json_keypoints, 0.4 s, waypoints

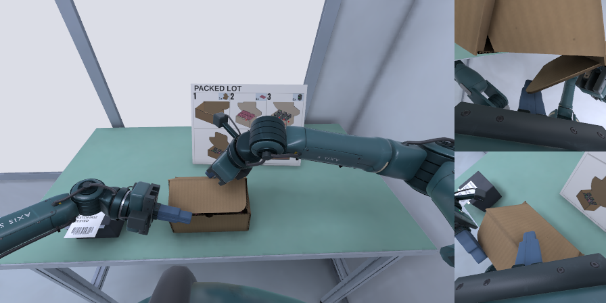R 463 -54 185, 42 46 -78, 73 -68 -1, 0. L 372 22 149, -26 -92 -30, 17 -34 92, 0. Base. Camera 111 -18 571, 73 -16 -67, -21 -98 0
{"right": {"points": [413.0, -108.7, 279.2, 456.0, -46.7, 185.4, 470.7, -60.4, 185.2]}, "left": {"points": [402.7, 131.9, 184.4, 373.3, 18.2, 158.1, 369.9, 25.1, 139.7]}, "base": [0.0, 0.0, 0.000]}

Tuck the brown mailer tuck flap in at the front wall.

{"right": {"points": [412.2, -108.4, 277.8, 454.3, -46.4, 183.6, 469.0, -60.0, 183.3]}, "left": {"points": [428.1, 127.5, 153.1, 404.0, 12.7, 125.8, 403.8, 19.0, 106.9]}, "base": [0.1, 0.0, 0.000]}
